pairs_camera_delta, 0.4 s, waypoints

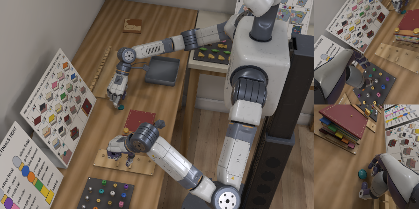R -166 -4 1970, -5 75 66, -34 61 -72, 26, tips 16 18 107, 16 76 107, 6 43 75, -10 40 67, -22 39 60. L -120 192 1516, -6 75 66, 77 46 -45, 32, tips 15 -23 124, 24 -70 125, 6 -70 125, -10 -40 66, -22 -39 59. Base. Camera 1325, 6 -75 -66

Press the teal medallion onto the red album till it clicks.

R: position x=-1 y=+21 z=+6 rotation rx=+0.4 ry=+0.1 rz=+0.7 thumb thumb_x=+0 thumb_y=-1 thumb_z=+0 index index_x=+0 index_y=+0 index_z=+0 middle middle_x=+0 middle_y=+0 middle_z=+0 ring ring_x=+0 ring_y=+0 ring_z=+0 little little_x=+0 little_y=+0 little_z=+0 | L: position x=+0 y=+0 z=+0 thumb thumb_x=+0 thumb_y=+0 thumb_z=+0 index index_x=+0 index_y=+0 index_z=+0 middle middle_x=+0 middle_y=+0 middle_z=+0 ring ring_x=+0 ring_y=+0 ring_z=+0 little little_x=+0 little_y=+0 little_z=+0 | base forward=+0 left=+0 turn_left=+0.0
